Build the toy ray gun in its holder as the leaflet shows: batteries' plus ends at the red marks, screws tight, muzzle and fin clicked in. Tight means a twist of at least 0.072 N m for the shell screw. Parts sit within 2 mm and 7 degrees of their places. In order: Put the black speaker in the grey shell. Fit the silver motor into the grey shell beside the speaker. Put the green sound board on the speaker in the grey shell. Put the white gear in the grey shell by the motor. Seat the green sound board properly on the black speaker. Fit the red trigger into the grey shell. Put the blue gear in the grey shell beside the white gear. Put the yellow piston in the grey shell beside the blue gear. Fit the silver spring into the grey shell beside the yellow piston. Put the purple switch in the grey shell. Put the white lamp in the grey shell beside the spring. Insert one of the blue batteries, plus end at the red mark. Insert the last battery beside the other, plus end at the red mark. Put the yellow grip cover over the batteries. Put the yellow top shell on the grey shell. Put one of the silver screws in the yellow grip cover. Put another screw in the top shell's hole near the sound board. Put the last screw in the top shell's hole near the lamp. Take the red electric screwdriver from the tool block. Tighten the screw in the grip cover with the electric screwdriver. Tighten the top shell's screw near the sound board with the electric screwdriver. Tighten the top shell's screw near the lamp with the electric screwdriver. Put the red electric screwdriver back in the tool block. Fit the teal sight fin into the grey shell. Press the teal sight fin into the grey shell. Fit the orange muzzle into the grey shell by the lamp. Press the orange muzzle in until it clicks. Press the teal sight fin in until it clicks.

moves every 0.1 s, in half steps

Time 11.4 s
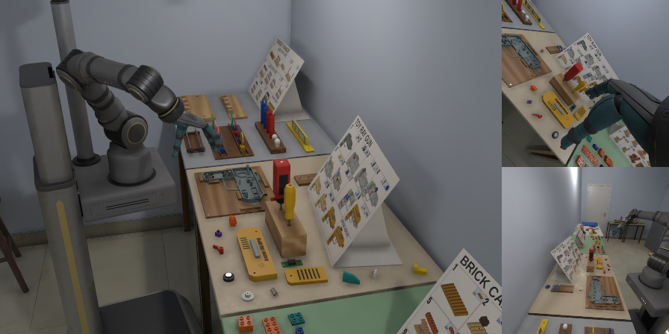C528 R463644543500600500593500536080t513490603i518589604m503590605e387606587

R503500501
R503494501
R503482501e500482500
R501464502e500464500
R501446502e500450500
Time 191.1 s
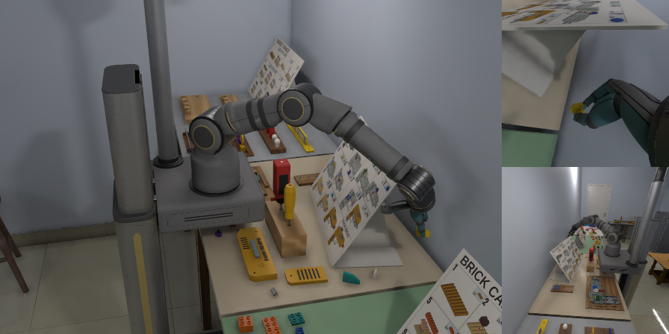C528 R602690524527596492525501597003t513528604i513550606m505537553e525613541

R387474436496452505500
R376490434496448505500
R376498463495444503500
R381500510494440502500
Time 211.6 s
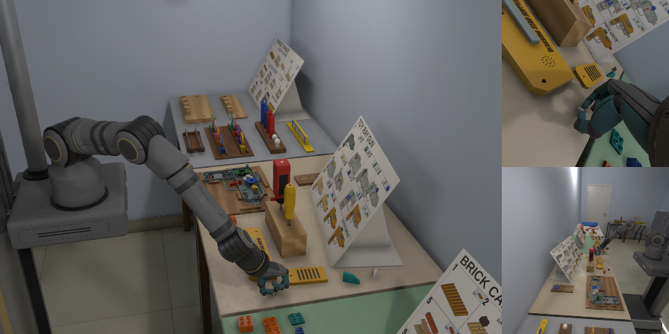C528 R511727508500600500591500540002t514527592i515547593m505537563e437625518

R500498500t501504497i501496496m500500497
R500478500t501506497i501495497
R499456506t500506498m500500497
R494448533499502498500m500500497
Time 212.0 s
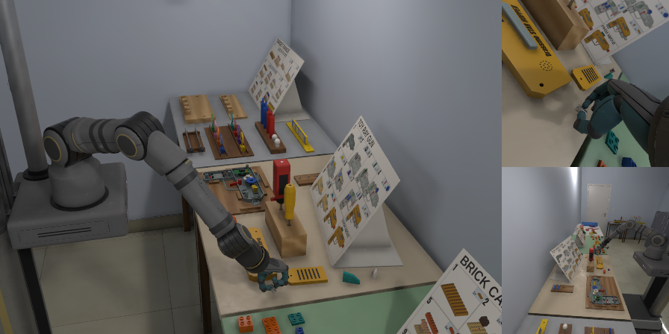C528 R511723509500600500592500540002t515527591i516547592m505537559e436622518

R488454564497504499500
R480466596497504499500
R475472616497506499500m500500497
R472478627496506498500
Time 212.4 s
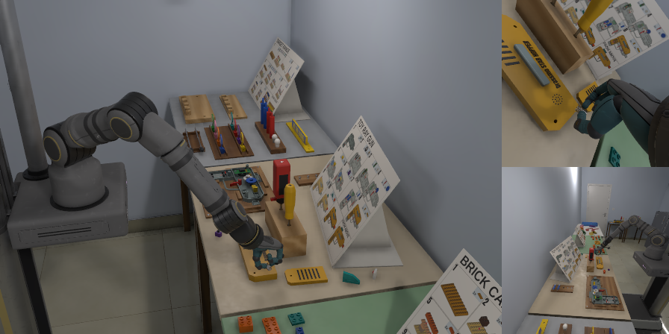C528 R508717524502600498593499537002t514527591i516547592m505537556e433612520

R470480634494506499500
R470480634496506501500
R470478634496506501500e476520454
R471476633494506499500e492530467
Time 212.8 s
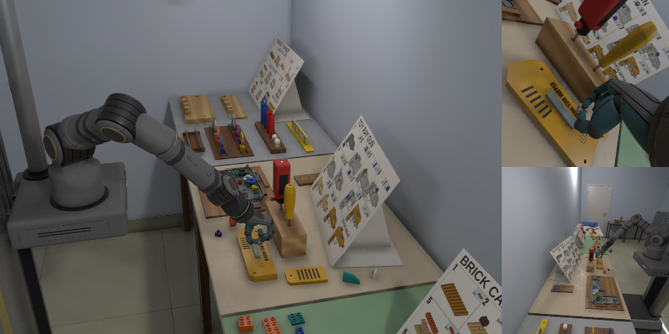C528 R503714547501600495594500534002t514527591i516547592m505537555e428611515

R473474632496506498500
R476476632495506496500
R477480634496508498500e536512536
R482488635496508498500e549518551
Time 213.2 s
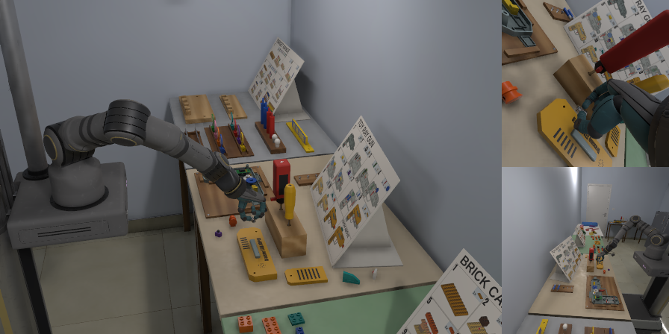C528 R499710569502600492595500530002t514527591i516547592m505537555e431614516

R491496637496508498500e556524566
R501506637496506498500e562534581
R508514637494506499500e563542593
R511518635494506499500e558548601
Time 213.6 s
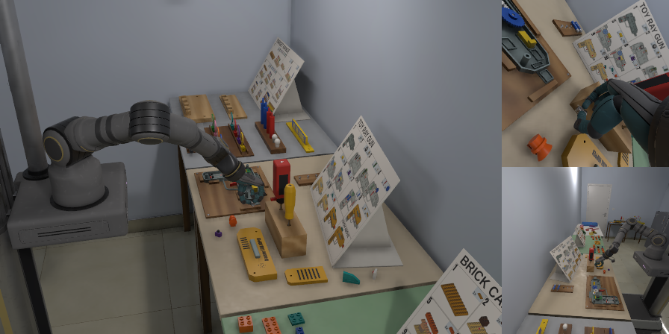C528 R499711592503599489597500526002t514527591i516547592m505537555e441619528

R514520635496508498500e549548609
R516522634496508498500e539550616
R516522631496506498500e529552618
R513520616496506498500e519552610
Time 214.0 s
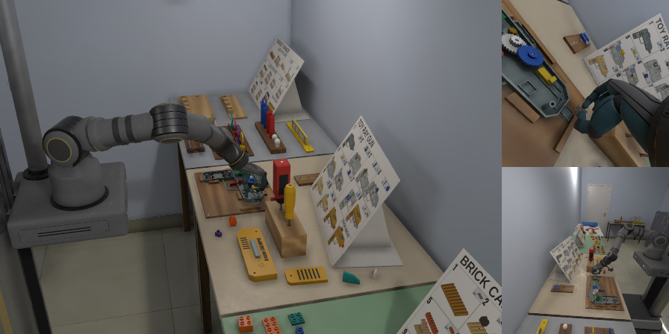C528 R502715614503599486598500522002t514527591i516547592m505537555e448627547

R511516594496504498500e509544593
R507510560e503530558
hold
hold
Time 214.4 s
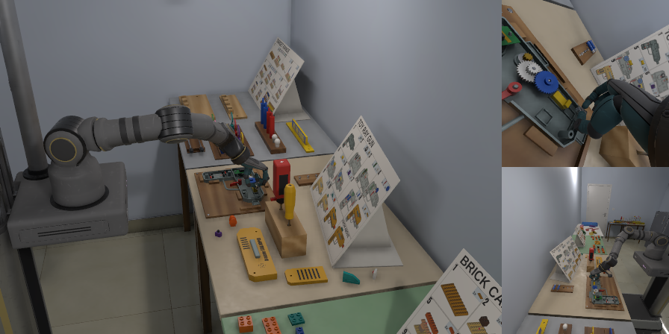C528 R503717624503599484598500520002t514527591i516547592m505537555e450633559

hold
hold
R500512500
R503524501
R501528502
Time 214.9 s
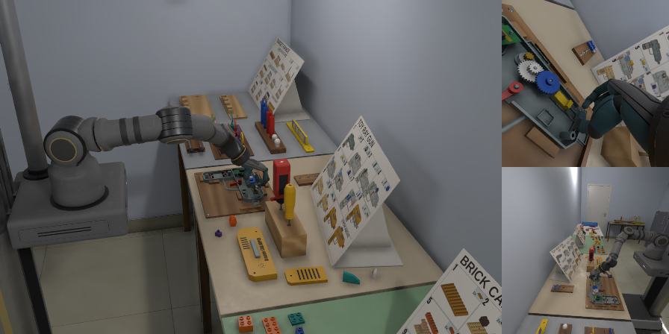C528 R503718624503599485598500520002t514527591i516547592m505537555e450634559

R501524502
R500518500
R500516500
hold
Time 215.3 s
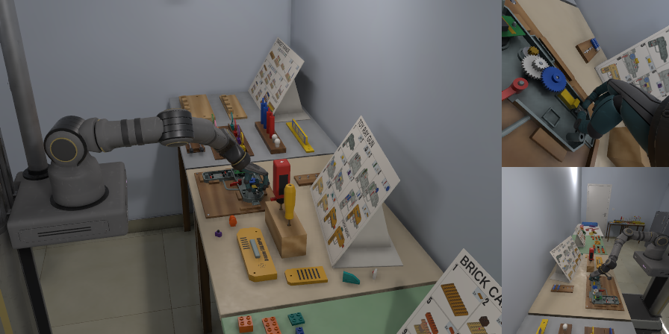C528 R503722625503599485598500520002t514527591i516547592m505537555e450637561

R499506503
hold
R498502504503500501500
R499500503511500502500
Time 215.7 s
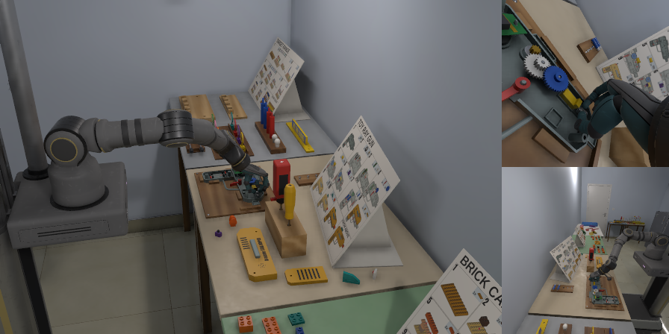C528 R503723625503599485598500520002t513527591i516547592m505537555e450637561

R500500500519500504500t502506497i500496499m500501499
R502500496525500505500
R501500494523500506500
hold
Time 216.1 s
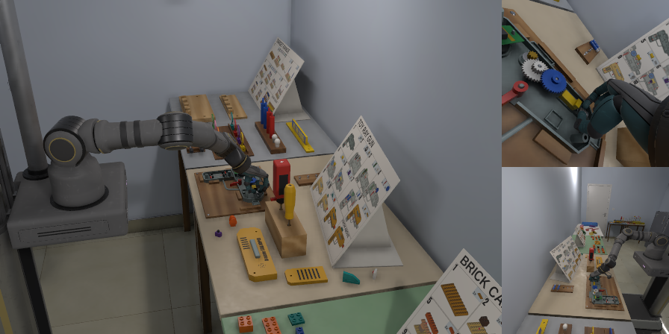C528 R503723625501600497598500520002t514527591i515547593m505538554e450637556

R502500496508500502500
R501500497i501495497
hold
hold
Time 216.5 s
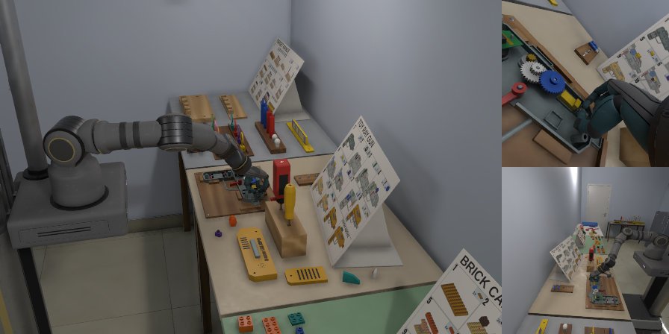C528 R503723625500600500598500520002t515528591i515547593m505538554e450637555

Rt500504498i501496498m500500501
Rt500502499i500498499
Rt499500500i499500500m500500499
Rt500499500i500501500m500500499
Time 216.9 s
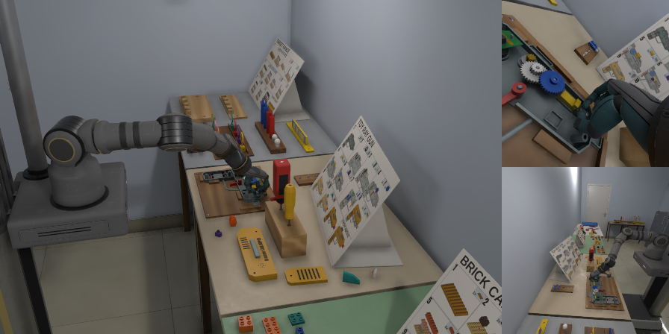C528 R503723625500600500598500520002t515527591i515547593m505538554e450637554

Rt500498500i500502500
Rt500497500i500503500
Rt500497500
Ri499503500
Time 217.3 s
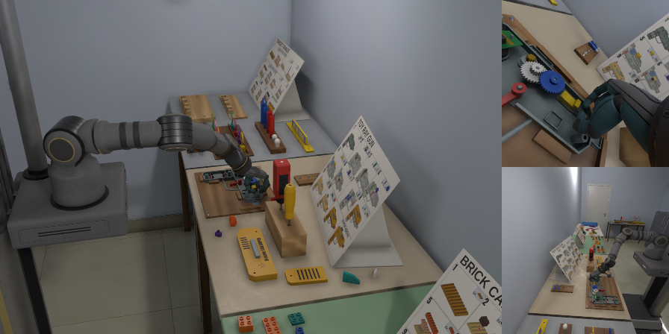C528 R503723625500600500598499520004t515526591i515549592m505538553e450637554

Rt499497500
R501488497i499503501
R501464497t499497500
R502444496e497470485
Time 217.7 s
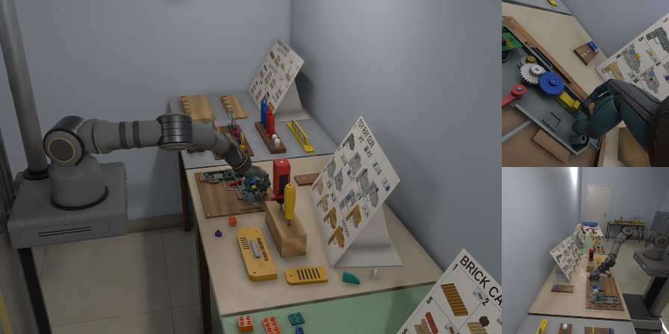C528 R503721625500600500598500520008t515523591i515551593m505538553e450636554

R502434492t499504500i500500499m500499509e495464479
R500446490t500503499i501497497m500499508e495472479
R502466492t500502500i500499499m500500507
Rt500499500i500499499
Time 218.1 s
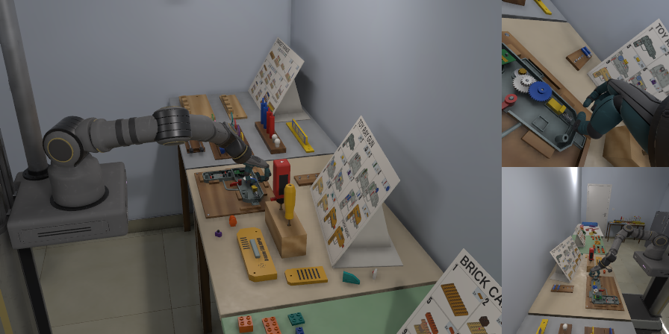C528 R503712624501600501598499520005t514526590i515550591m506536561e449631551

R501494497t500501499i500498499m499500500
Rt501503499i501497499m500500497
Ri501497499
Rt500498501i500502501
